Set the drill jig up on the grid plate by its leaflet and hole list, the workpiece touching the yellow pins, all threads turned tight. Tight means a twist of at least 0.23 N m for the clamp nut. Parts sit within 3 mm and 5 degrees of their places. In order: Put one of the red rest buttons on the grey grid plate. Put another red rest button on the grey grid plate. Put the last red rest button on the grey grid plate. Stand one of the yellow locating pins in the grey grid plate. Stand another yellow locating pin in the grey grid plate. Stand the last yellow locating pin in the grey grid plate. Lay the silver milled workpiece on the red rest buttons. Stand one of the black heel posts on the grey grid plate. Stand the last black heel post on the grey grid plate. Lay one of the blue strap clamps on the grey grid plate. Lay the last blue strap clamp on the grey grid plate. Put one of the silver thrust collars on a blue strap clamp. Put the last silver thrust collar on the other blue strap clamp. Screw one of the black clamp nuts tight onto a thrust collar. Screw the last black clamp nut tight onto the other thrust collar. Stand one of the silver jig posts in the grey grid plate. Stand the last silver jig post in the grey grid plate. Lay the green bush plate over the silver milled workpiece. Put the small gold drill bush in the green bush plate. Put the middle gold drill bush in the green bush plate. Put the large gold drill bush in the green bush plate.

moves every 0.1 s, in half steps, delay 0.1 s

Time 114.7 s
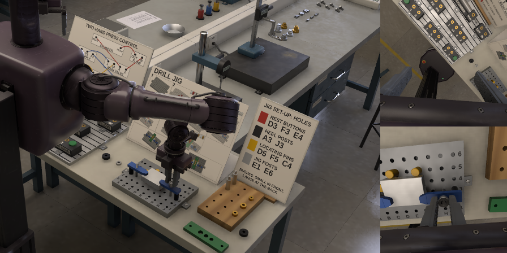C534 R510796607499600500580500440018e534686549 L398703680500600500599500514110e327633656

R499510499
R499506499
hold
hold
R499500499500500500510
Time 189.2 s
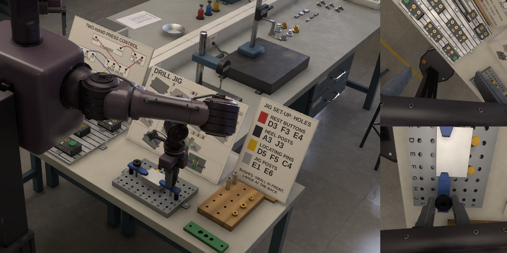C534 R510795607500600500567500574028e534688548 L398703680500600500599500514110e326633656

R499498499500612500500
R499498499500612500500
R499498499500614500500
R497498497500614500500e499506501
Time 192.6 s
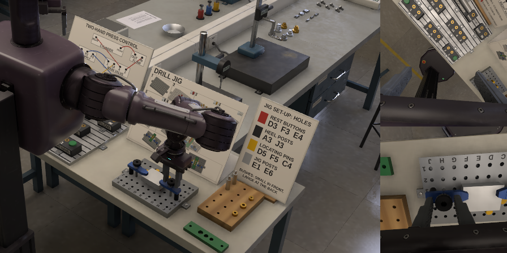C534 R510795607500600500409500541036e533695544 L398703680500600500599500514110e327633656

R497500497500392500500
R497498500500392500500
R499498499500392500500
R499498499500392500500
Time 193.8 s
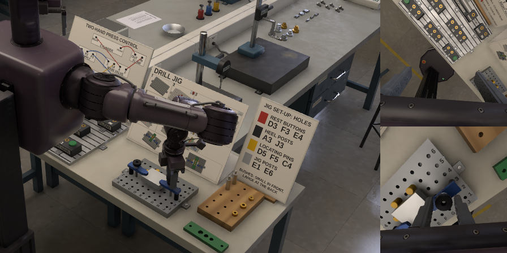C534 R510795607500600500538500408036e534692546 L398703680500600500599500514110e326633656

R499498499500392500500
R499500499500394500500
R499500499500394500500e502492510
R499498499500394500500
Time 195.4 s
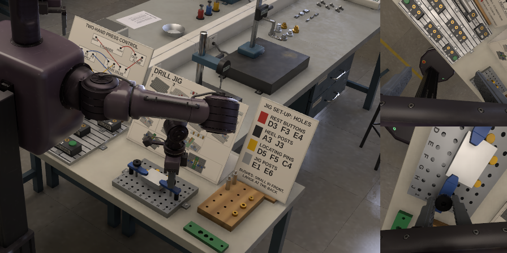C534 R510795607500600500509500600029e534686549 L398703680500600500599500514110e326633656

R499498499500508500500
R499498499500546500500
R499498499500588500500
R499498499500606500500
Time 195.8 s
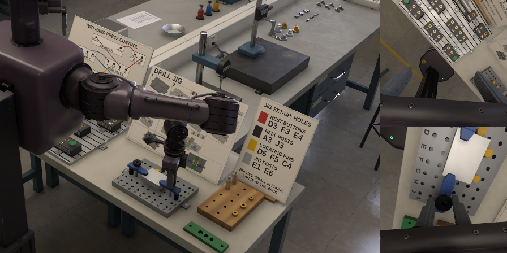C534 R510795607500600500543500590029e534687548 L398703680500600500599500514110e326633656

R499498499500610500500
R499498499500610500500e500504503
R499498499500608500500
R499498499500608500500
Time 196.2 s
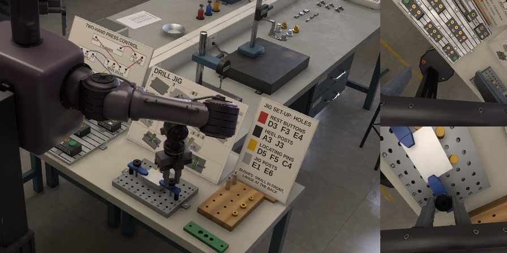C534 R510795607500600499592500538029e534688548 L398704680500600500599500514110e326633656

R499498499500610500500
R497498497500610500500
R497498497501610499500e500502500
R497498497501608499500
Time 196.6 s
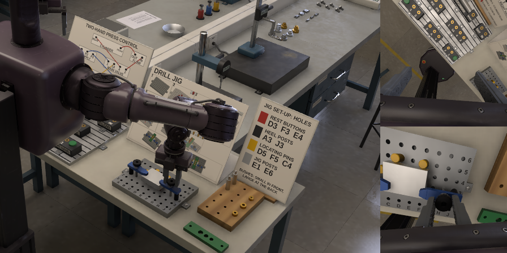C534 R510795607500600500590500456029e534690547 L398703680500600500599500514110e326633656

R497498497500608500500
R497498497500610500500
R497498497500610500500
R497498497500610500500e500500506
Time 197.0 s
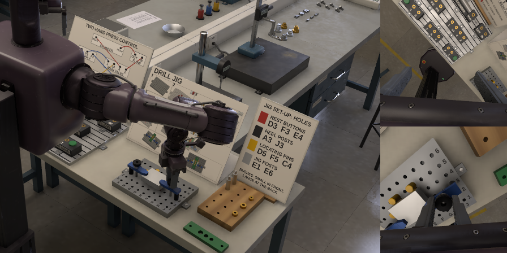C534 R510795607500600500517500402029e534692545 L398703680500600500599500514110e326633656

R497498497500608500500
R499498499500608500500
R499498499500608500500
R499498499500602500500
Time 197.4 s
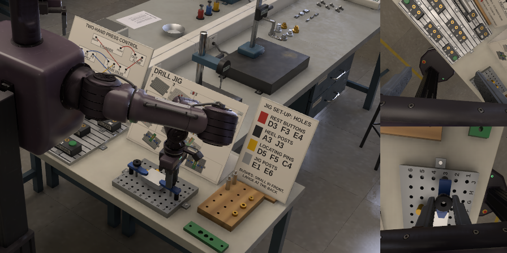C534 R510795607500600499447500415029e533692545 L398703680500600500599500514110e326633656

R499498499500594500500
R499498499500586500500
R499498499500578500500
R499498499501572499500e500498506
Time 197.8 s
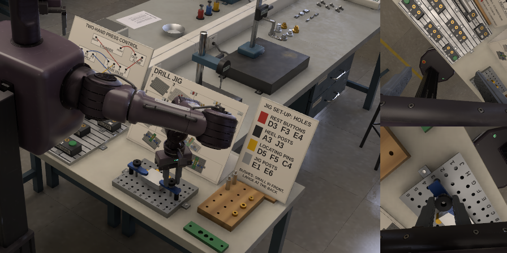C534 R510795607500600499405500469029e533694545 L398703680500600500599500514110e326633656

R499498499501566499500
R499498499500560500500
R499498499500556500500
R499498499500552500500
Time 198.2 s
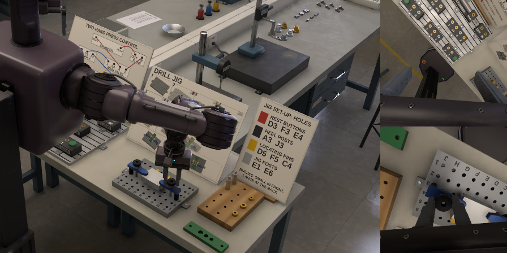C534 R510795607500600499401500517028e533694545 L398703680500600500599500514110e326633656

R499498499500548500500
R499498499500546500500
R499498499501542499500
R499498499501526499500
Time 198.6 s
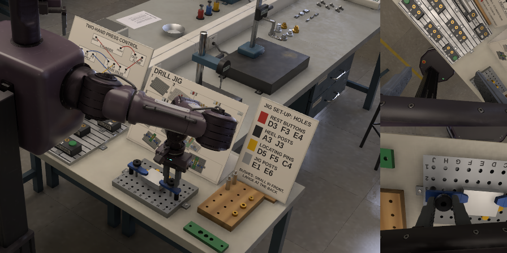C534 R510795607500600499413500549028e533695544 L398703680500600500599500514110e326633656

hold
hold
R499498499500504500511
hold
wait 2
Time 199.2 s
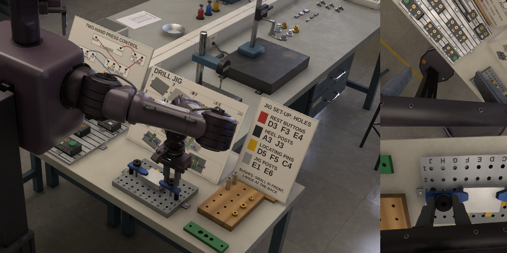C534 R510795607500600499417501555028e533695544 L398703680500600500599500514110e326633656

hold
hold
R499496499
R499482499
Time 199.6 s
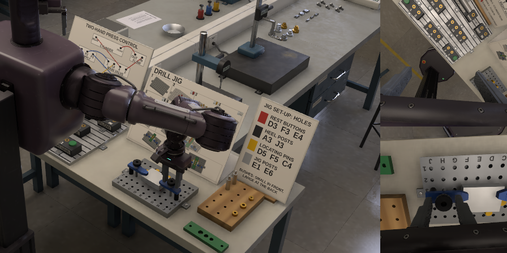C534 R510795607500600499417501556039e533695544 L398703680500600500599500514110e326633656

R501468501
R523470505500496500500
R547478511500490500489
R570488516500482500500
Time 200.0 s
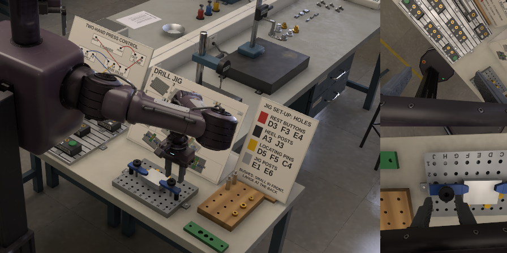C534 R514790608501600500416501554039e533693543 L398703680500600500599500514110e326633656

R586498520500474500500
R591502523500468500500e504494523
R590500524500468500500e504496528
R588500523500470500500e504498534
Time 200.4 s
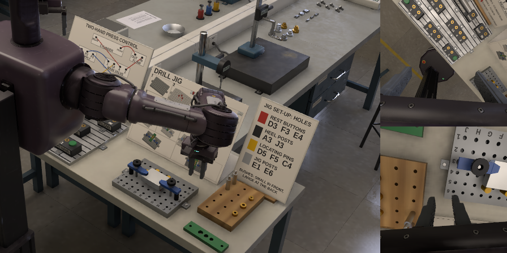C534 R533789613500600500407500536028e533692544 L398703680500600500599500514110e326633656

R587502521500470500500
R584500521500472497500
R578502519500478497500
R554512512501488499500
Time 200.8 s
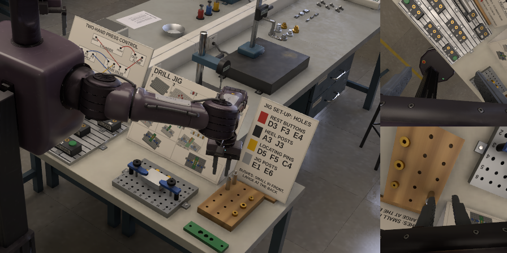C534 R555790619500600499401500513028e534692554 L398703680500600500599500514110e326633656

R530518506
R510512501
R500502500
hold
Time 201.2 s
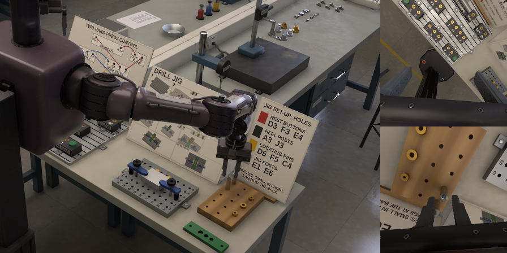C534 R559793620500600500401500512028e534693557 L398703680500600500599500514110e326633656

hold
R496514499
R496530499
R497534500
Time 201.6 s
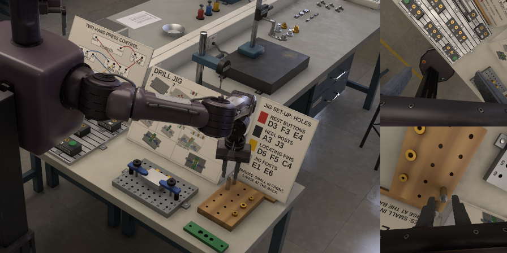C534 R559796620500600500401500512028e534695558 L398703680500600500599500514110e326633656

R499530499
R496522499
R499510499500500500479
R499502499
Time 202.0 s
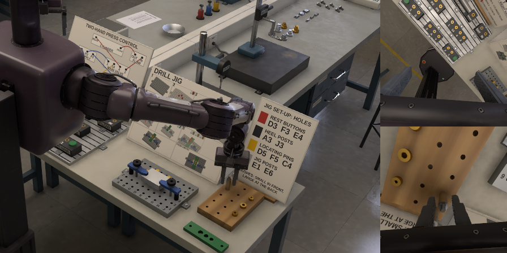C534 R559802620500600500401500512028e533697560 L398703680500600500599500514110e326633656

hold
hold
hold
hold
R499494499
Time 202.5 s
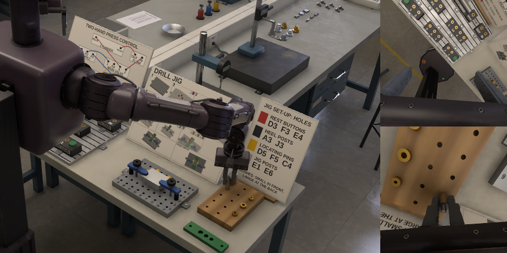C534 R559802620500600500401500512015e533697560 L398703680500600500599500514110e326633656

R499478499
R494458500500498500500
R473452505500494500500
R448458512500484500500
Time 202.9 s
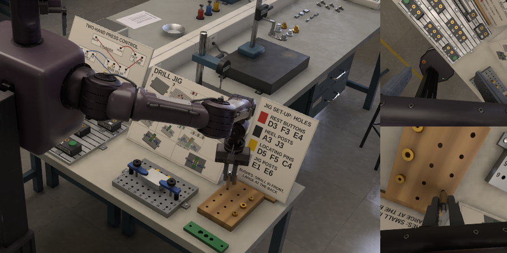C534 R558796620500600500401500511015e533695558 L398703680500600500599500514110e326633656

R423476518499462499500e502486504
R404494523500442500500e500492514
R397504524500434500500e499500521
R399504523500432500500
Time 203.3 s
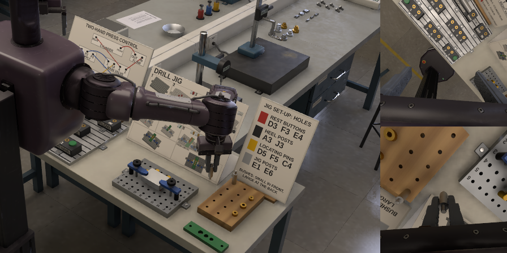C534 R537793625500600500404500471015e534693558 L398703680500600500599500514110e326633656

R400502524500432500500
R400504524499432501500
R403504521499440501500
R410506520500452500500
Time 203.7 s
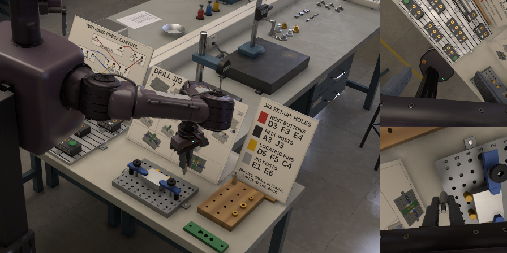C534 R518794630500600499427500431015e533694564 L398703680500600500599500514110e326633656

R435514513500472500500
R463520507
R484514502501500501500e495502517
Re499496507
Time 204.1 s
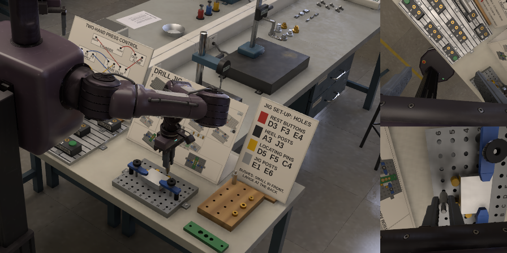C534 R506797633500600499440499420015e531697571 L398704680500600500599500514110e326633656

hold
hold
hold
hold
R499502499
